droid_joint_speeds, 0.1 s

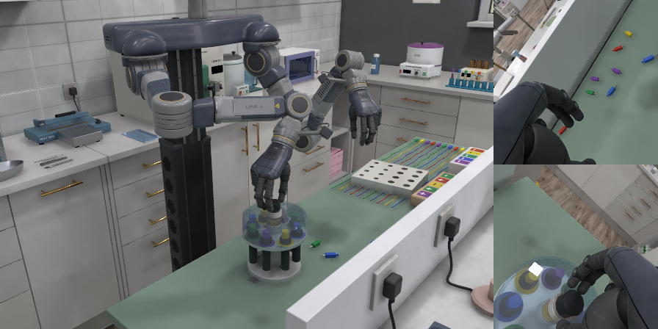R joints 10 82 -90 72 56 -115 132, 538 -113 189, 0 0 -100, 26 -97 0, 39, tips 15 20 124, 23 74 125, 6 74 125, -10 40 66, -21 39 59. L joints 29 36 -6 112 31 -115 -22, 462 281 247, 0 0 -100, -94 34 0, 46, tips 15 -16 125, 24 -77 126, 6 -77 126, -10 -40 66, -21 -39 60. Torso joints 704. Base. Camera 1278 -729 677, -75 54 -38, 59 80 -2

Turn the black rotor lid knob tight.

[0.31, 0.38, -0.56, 0.63, 0.22, 0.67, -0.57, 0.59, 0.000, 0.000, 0.000, 0.000, 0.000, 0.000, 0.000, 0.000, 0.000, 0.000, 0.000, 0.000, 0.000, 0.000, 0.000, 0.00, -0.01, 0.00, 0.02, 0.00, 0.00, 0.00, 0.51, 0.000, 0.000, 0.000, 0.000, 0.000, 0.000, 0.000, 0.000, 0.000, 0.000, 0.000, 0.000, 0.000, 0.000, 0.000, 0.002, 0.000, 0.000, 0.00]
